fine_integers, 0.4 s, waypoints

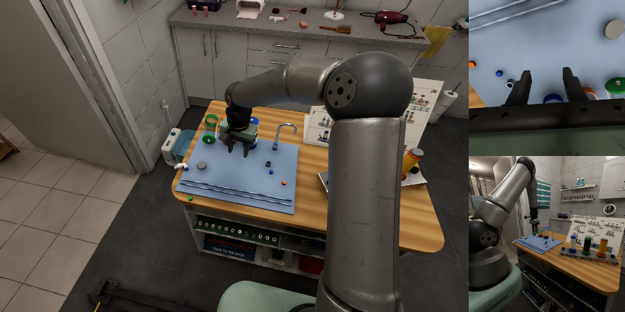R 516 268 120, 0 0 -100, 17 98 0, 45. Base. Camera 8 167 713, 63 14 -77, 22 -98 0
51585,26806,12030,-2757,-31281,54,4550,0,0,0

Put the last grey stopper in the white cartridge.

49869,40493,7189,-2737,-31312,-10,4550,1,-24,0
